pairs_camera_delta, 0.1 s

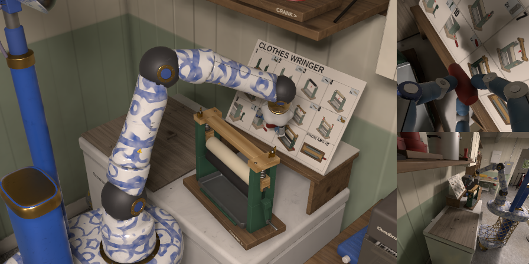R 230 -29 1522, 8 30 95, 96 23 -16, 22, tips 0 -17 145, 18 10 146, -17 10 146. Base. Camera 1121, -1 -83 -56

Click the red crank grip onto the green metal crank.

position x=+32 y=+34 z=-51 rotation rx=+3.5 ry=-2.2 rz=+5.8 grip=-15 thumb thumb_x=+0 thumb_y=+7 thumb_z=-3 index index_x=-14 index_y=-6 index_z=-6 middle middle_x=+13 middle_y=-5 middle_z=-6 | base forward=+0 left=+0 turn_left=+0.0
